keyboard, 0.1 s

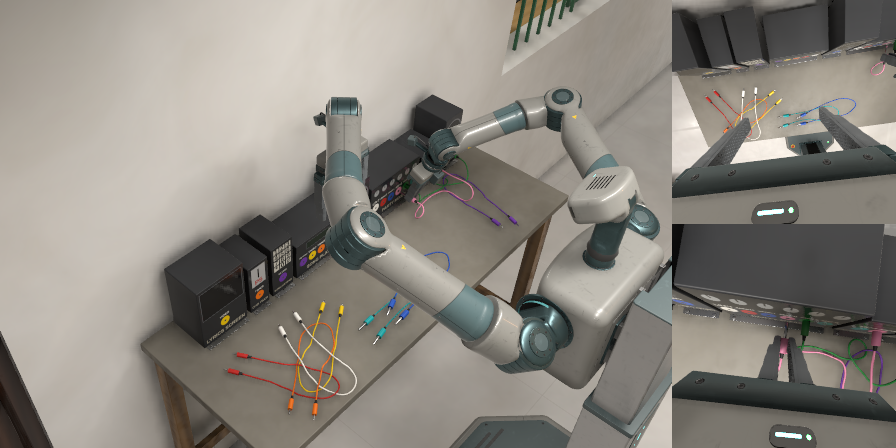R 260 1518 1730, -25 94 23, 68 0 74, 14. L 36 1224 1370, 0 100 0, 68 0 73, 128. Base. Camera 1580, 1 69 73, 100 -2 0

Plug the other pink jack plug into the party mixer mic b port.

R> a2 w3 x14
